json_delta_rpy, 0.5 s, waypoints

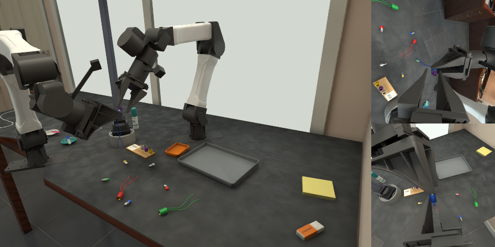R 274 7 217, -31 72 -62, 89 44 8, 13. L 267 29 232, 36 -57 -74, 5 -78 63, 27. Camera 947 42 444, -90 21 -38, 25 97 -5

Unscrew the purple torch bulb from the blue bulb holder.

{"right": {"rotation": {"roll": 0.0, "pitch": 0.0, "yaw": 0.1}, "grip": 0.04}, "left": {"position": {"x": 1.3, "y": -0.8, "z": 1.7}, "rotation": {"roll": -0.4, "pitch": -0.4, "yaw": 0.2}, "grip": 0.27}}
